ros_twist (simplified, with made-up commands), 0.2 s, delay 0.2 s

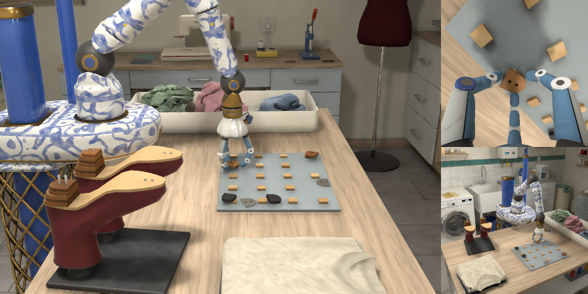R 449 0 27, -2 0 -100, 43 -90 -1, 47, tips 0 -31 147, 27 16 146, -27 16 146. Base. Camera 463 -1462 637, -3 93 -36, 100 3 -2

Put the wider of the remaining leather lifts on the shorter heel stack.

twist: {linear: {x: 0.000, y: 0.000, z: 0.000}, angular: {x: 0.00, y: 0.00, z: 0.00}}
gripper: {position: 0.024}
thumb: {thumb_x: 0.000, thumb_y: 0.006, thumb_z: -0.001}
index: {index_x: -0.003, index_y: -0.004, index_z: -0.001}
middle: {middle_x: 0.013, middle_y: -0.009, middle_z: -0.002}
cmd_vel: {linear: {x: 0.000, y: 0.000}, angular: {z: 0.00}}
